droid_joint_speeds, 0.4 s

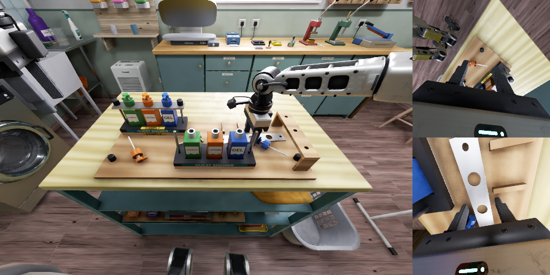R joints 101 26 -115 85 -77 72 -44, 497 -127 28, 0 0 -100, 99 15 0, 60. L joints 118 73 -87 109 109 -116 -20, 350 352 244, -1 0 -100, 87 50 -1, 56. Torso joints 381. Base. Head 5 46. Camera 120 7 396, 69 6 -72, 8 -100 0

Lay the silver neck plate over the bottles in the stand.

[0.00, 0.00, 0.00, 0.00, 0.00, 0.00, 0.00, 0.68, 0.00, 0.00, 0.00, 0.00, 0.00, 0.00, 0.00, 0.49, 0.000, 0.000, 0.000, 0.000, 0.00, 0.00]
